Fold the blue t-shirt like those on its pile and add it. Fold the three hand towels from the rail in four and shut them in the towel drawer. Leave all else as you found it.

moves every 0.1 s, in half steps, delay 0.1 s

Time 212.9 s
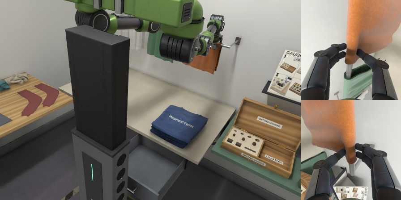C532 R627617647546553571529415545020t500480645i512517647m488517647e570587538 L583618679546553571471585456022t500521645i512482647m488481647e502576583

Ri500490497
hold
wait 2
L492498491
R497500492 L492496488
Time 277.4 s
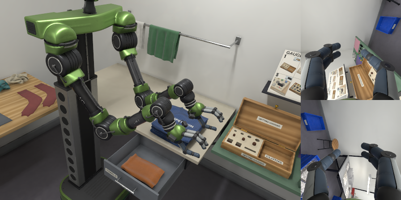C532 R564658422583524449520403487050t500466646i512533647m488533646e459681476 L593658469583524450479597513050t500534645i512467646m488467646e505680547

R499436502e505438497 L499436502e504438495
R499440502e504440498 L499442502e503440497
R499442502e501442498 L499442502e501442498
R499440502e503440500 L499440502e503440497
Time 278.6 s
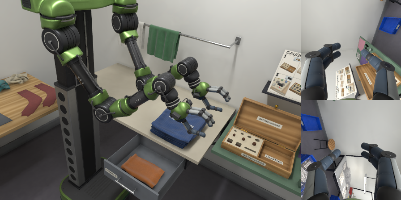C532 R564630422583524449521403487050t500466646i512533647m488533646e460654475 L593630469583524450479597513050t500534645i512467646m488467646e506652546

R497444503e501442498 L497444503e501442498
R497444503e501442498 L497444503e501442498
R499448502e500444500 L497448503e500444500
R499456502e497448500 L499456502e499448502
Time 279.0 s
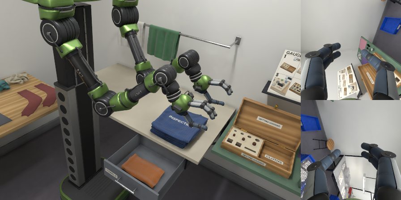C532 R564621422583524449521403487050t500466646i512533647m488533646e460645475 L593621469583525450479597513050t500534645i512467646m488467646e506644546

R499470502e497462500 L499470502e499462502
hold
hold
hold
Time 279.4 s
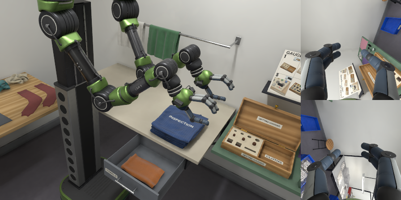C532 R564616422583524449521403487050t500466646i512533647m488533646e459639476 L593616469583525450479597513050t500534645i512467646m488467646e505637547

hold
B500500501
B499499505
B498499512
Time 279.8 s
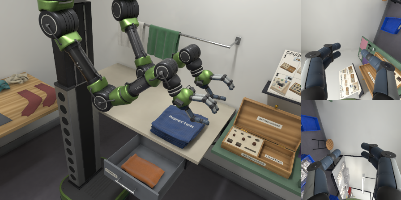C532 R565616423583524450521403487050t500466646i512533647m488533646e459638476 L593616469583525450479597513050t500534645i512467646m488467646e505637547

B498498520
B497497527
B496496533
R497498503 B495495539
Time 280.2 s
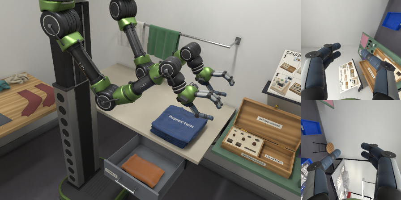C532 R571616432586524455521403488050t500466646i512533647m488533646e462638478 L597616481586525455478597512050t500534645i512467646m488467646e504637551

B495494546
R496498502 L496498502 B494494552
B493493557
B493492562
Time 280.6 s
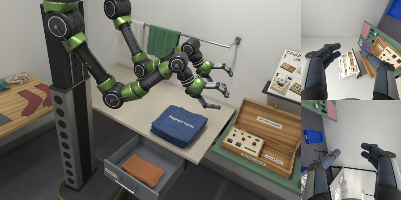C532 R584616454592524468523403491050t500466646i512533647m488533646e469638483 L602616506592525468477597508050t500534645i512467646m488467646e501637562

B493492567
B492492571
B491491575
B491490578
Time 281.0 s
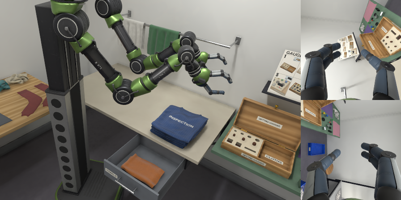C532 R597616488596524487524403496050t500466646i512533647m488533646e478638493 L604616542596525487476597503050t500534645i512467646m488467646e493637576

B491490580
B491490582
B490490584
B490489585
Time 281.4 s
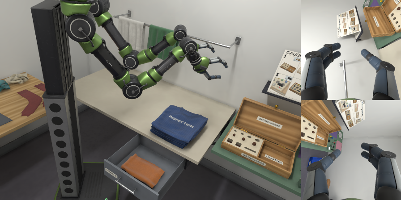C532 R602616531596524511524403502050t500466646i512533647m488533646e486638506 L596616585596524511476597497050t500534645i512467646m488467646e481637591

B490489586
B491489585
B491490584
B491490582
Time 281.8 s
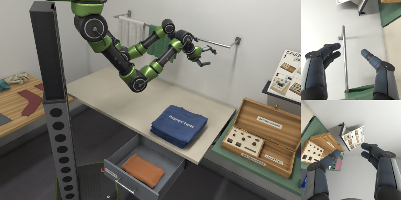C532 R596615576590524535523403508050t500466646i512533647m488533646e490638523 L577616627590524535477597491050t500534645i512467646m488467646e464637603

B491490580
B491490578
B491491575
B492492571
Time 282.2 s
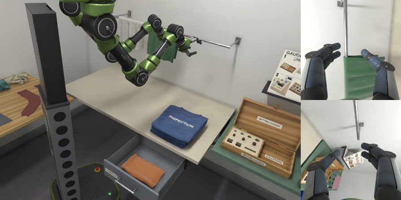C532 R581616616580524556520403514050t500466646i512533647m488533646e490638539 L550616661579525556480597486050t500534645i512467646m488467646e445637611

B493492566
B493492562
B493493557
B494494551
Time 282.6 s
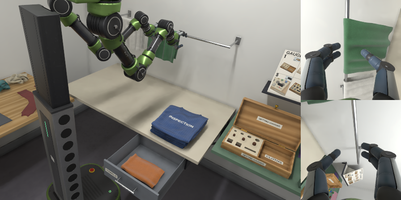C532 R561616644567524570517403517050t500466646i512533647m488533646e488638552 L522616682567525570483597482050t500534645i512467646m488467646e429637613

B495495545
B495495540
B496496533
B497497526
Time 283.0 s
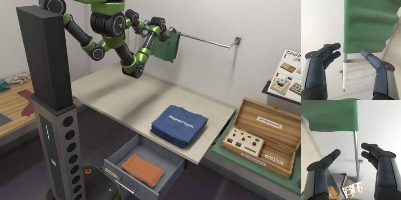C532 R545616661557524578515403519050t500466646i512533647m488533646e484638560 L501616694557524578485597480050t500534645i512467646m488467646e417637613

B498498519
B498498512
B499499505
hold
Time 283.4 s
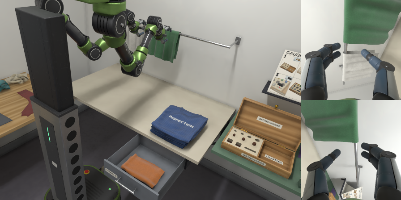C532 R539616667553524581514403520050t500466646i512533647m488533646e482638564 L493616697553525581486597480050t500534645i512467646m488467646e412637612

hold
hold
hold
R505494510499500502500 L505494510499500502500
R513488522496500502500 L513490522496500502500
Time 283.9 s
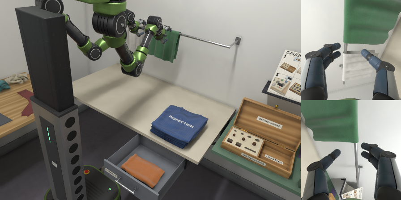C532 R539616667553524581514403520050t500466646i512533647m488533646e482638564 L493616697553525581486597480050t500534645i512467646m488467646e412637612

R525482538490500505500 L524482542490500505500
R535480551484500510500 L532480554484500510500
R537480555480500514500 L536478560480502514500
R535480554476502516500 L534482556476502516500
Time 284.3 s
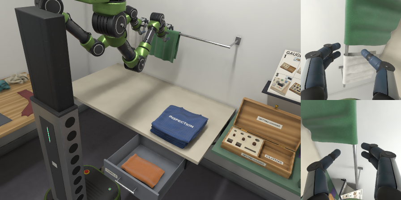C532 R543613673552531579517405525050t500466646i512533647m488533646e486633569 L497614704552531580483595474050t500534645i512467646m488467646e417632617

R530482547474502518500 L531482550474502518500
R529482543474502518500 L526484546474500518500
R527486539474500518500 L526486543474500518500
R528490538476500516500 L526492543476500516500
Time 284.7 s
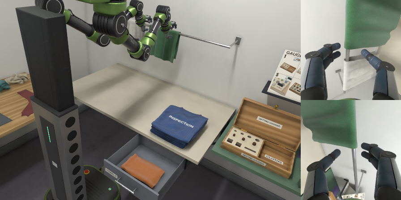C532 R549612681550546574526411538050t500466646i512533647m488533646e492619580 L503612712549546574474589462050t500534645i512467646m488467646e424618627

R525496535480500514500 L523498541478502513500
R524502531485500511500 L521502534484502510500
R514504520491500508500 L511504520
R505502510495500503500 L505500510495500503500
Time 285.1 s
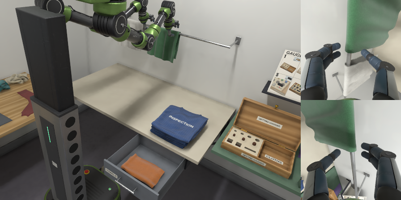C532 R553612687546557568533418547050t500466646i512533647m488533646e497605588 L507612719545557568468582452050t500534645i512467646m488467646e429603634

hold
L497496497
hold
hold
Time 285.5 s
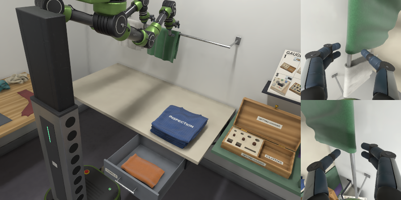C532 R554612688545559567533419548050t500466646i512533647m488533646e498602589 L507612720545559567467581451050t500534645i512467646m488467646e430599635

hold
hold
R502502504 L502502504
R505506510 L505506510
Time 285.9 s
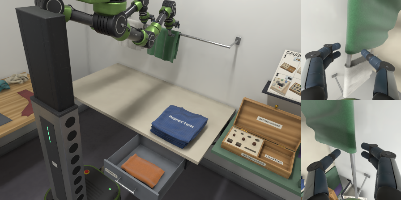C532 R554612688545559567533419548050t500466646i512533647m488533646e498602589 L507613720545559567467581451050t500534645i512467646m488467646e430599635

R507508514 L508510515
R508510515 L510512516
R510512516 L510512516
R508514515 L508512515
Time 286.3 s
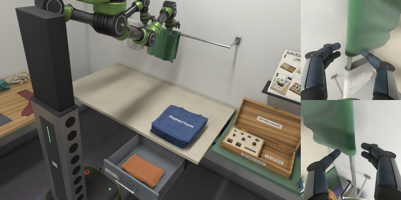C532 R555614691545559567533419549050t500466646i512533647m488533646e498599590 L509614723545559567467581451050t500534645i512467646m488467646e431597636

R508512515 L507512514
R508510512 L507512514
R508510512 L506512511
R506512511 L506512511
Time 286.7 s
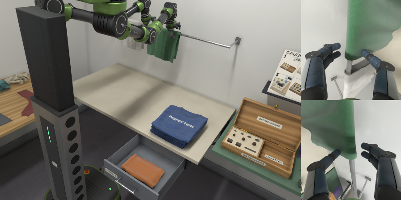C532 R557616694545559567533419549050t500466646i512533647m488533646e499596591 L511617725545559567467581451050t500534645i512467646m488467646e431593638

R503508508
L500502503
R498500499
hold
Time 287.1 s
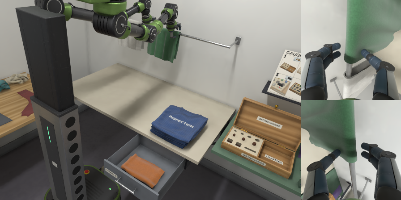C532 R558618695545559567533419548050t500466646i512533647m488533646e499594592 L512618727545559567467581451050t500534645i512467646m488467646e432590638

hold
hold
hold
L495498496
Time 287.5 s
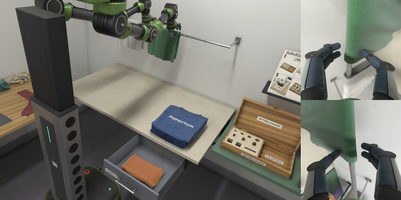C532 R558618695545559567533419548050t500466646i512533647m488533646e499594592 L512618727545559567467581451050t500534645i512467646m488467646e432590638

R497496495 L494498495
hold
hold
R495498496
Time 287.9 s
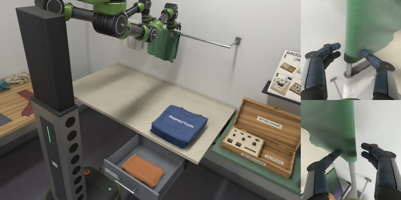C532 R558618695545559567533419548050t500466646i512533647m488533646e499594592 L512618727545559567467581451050t500534645i512467646m488467646e432591638

hold
hold
Rt500505500i500494500m500495501 Lt500495500i500505500m500505500
hold
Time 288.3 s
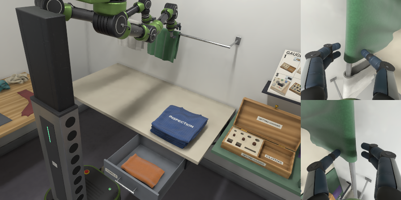C532 R558618695545559567533419548050t500466646i512533647m488533646e499594592 L512618727545559567467581451050t500534645i512467646m488467646e432591638

Rt500505500i500494500m500495500 Lt500495500m500505500
Rt500506500i500494500m500494500 Lt500495500i500505500m500505500
Rt500506500i500494500m500494500 Lt500495500i500505500m500505500
Rt500506500i500494500m500494500 Lt500495500i500505500m500505500
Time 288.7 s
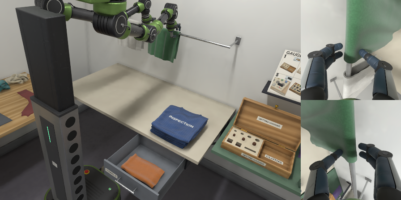C532 R558618695545559567533419548037t500472646i512525647m488527647e499594592 L512618727545559567467581451037t500528645i512473646m488473646e432591638

Rt500506500i500494500m500494500 Lt500495500i500505500m500505500
Rt500506500i500494500m500494500 Lt500495500i500505500m500505500
Rt500506500i500494500m500494500 Lt500495500i500505500m500505500
Rt500506500i500494500m500494500 Lt500495500i500505500m500505500
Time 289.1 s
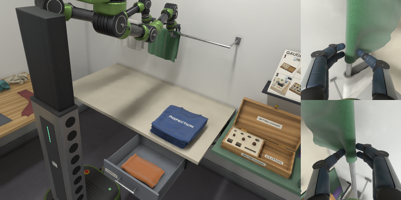C532 R558618695545559567533419548024t500478646i512519647m488520647e499594592 L512618727545559567467581451026t500522646i512478647m488478647e432591638

Rt500504499i500493499m500494499 Lt500495500i500505500m500505500
Rt500502499i500492499m500493499 Lt500494500i500505500m500506500
Ri500495499m500492499 Lt500493499i500506499m500507499
Ri500497499 Lt500498499i500507499m500508499
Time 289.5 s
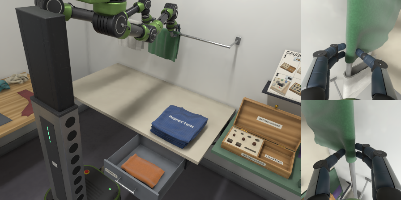C532 R558617695545559567533419548023t500478647i512517648m488517648e499594592 L512618727545559567467581451023t500520647i512480648m488480648e432591638

Ri500496499m500497499 Li500505499m500503499
Rt500507498i500493498m500494498 Lt500493498i500505498m500506498
Rt500510497i500491497m500492497 Lt500489496i500507497m500508497
Rt500512496i500489496m500490496 Lt500487496i500509497m500510497
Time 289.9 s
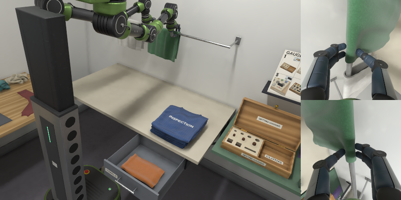C532 R558617695545559567533419548022t500478646i512517648m488517648e499594592 L512618727545559567467581451022t500520646i512481647m488480648e432591638

hold
Lm500510497
hold
hold
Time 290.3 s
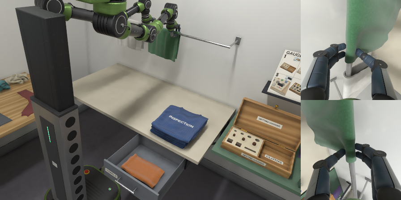C532 R558617695545559567533419548021t500479646i512516648m488517648e499594592 L512618727545559567467581451022t500519646i512480647m488480648e432591638

hold
hold
hold
hold
hold
